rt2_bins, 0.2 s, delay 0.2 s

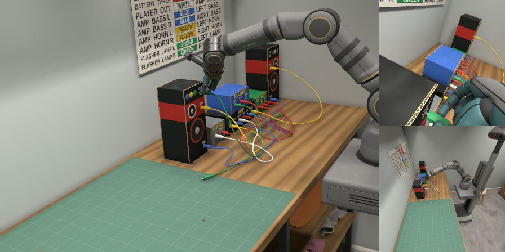R 636 -19 222, 46 8 -89, 1 -100 -9, 2, tips 13 28 90, 15 48 92, 5 37 53. Base. Camera -141 1214 664, 53 -77 -35, -84 -54 -7

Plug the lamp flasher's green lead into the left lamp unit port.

0 130 128 128 128 128 128 255 128 128 128 128 128 128 128 128 128 128 128 128
